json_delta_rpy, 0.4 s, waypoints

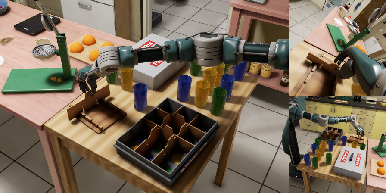R 784 15 87, 8 -2 -100, 97 -21 9, 18, tips 15 30 124, 24 62 125, 6 64 125, -10 40 66, -22 39 59. Camera 130 726 832, 39 -67 -63, -87 -50 0

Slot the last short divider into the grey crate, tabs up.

{"arm": {"position": {"x": -0.4, "y": 0.8, "z": -4.0}, "grip": 0.06, "thumb": {"thumb_x": 0.1, "thumb_y": 6.5, "thumb_z": 0.0}, "index": {"index_x": -0.1, "index_y": -8.1, "index_z": 0.2}, "middle": {"middle_x": 0.0, "middle_y": -6.4, "middle_z": 0.0}, "ring": {"ring_x": -0.1, "ring_y": 0.0, "ring_z": 0.0}, "little": {"little_x": 0.4, "little_y": -0.2, "little_z": -0.5}}}
